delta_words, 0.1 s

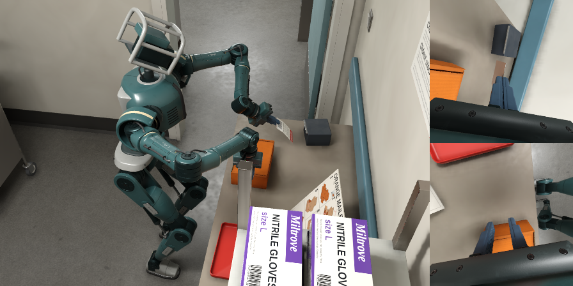R 95 1264 1193, -1 100 0, -98 -1 19, 28. L 240 1225 1478, 79 60 14, 61 -79 -7, 0. Base. Camera 1410, -2 67 74, 100 3 0

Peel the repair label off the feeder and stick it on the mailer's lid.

R right 0 tipaway 0 L left 44 near 31 cw 2 open 1 B500500500
